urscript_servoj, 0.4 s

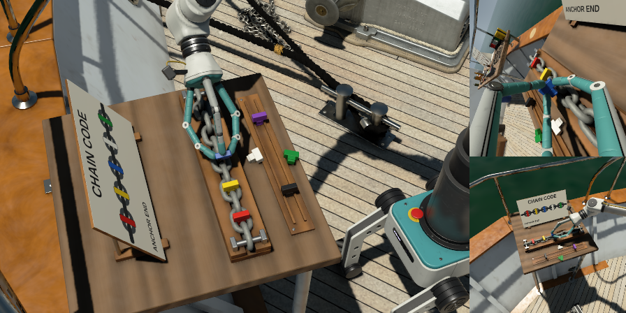R joints 93 53 -96 92 144 -48 107, 639 -76 901, 7 86 -50, -3 -50 -87, 18, tips 0 -12 196, 15 7 198, -17 8 198. Torso joints 283. Base. Camera 882 696 1928, -20 -58 -79, -94 35 -1
servoj([1.6182, 0.9165, -1.6768, 1.6031, 2.5192, -0.8415, 1.8618])
rq_move(228)
set_thumb([0.000, -0.012, 0.196])
set_index([0.015, 0.007, 0.198])
set_middle([-0.017, 0.008, 0.198])
set_torso([0.283])
set_base([0.000, 0.000, 0.0000])

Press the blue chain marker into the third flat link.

servoj([1.5666, 0.9201, -1.6402, 1.5969, 2.4950, -0.8363, 1.7215])
rq_move(232)
set_thumb([0.000, 0.002, 0.191])
set_index([-0.020, -0.004, 0.182])
set_middle([0.019, -0.006, 0.182])
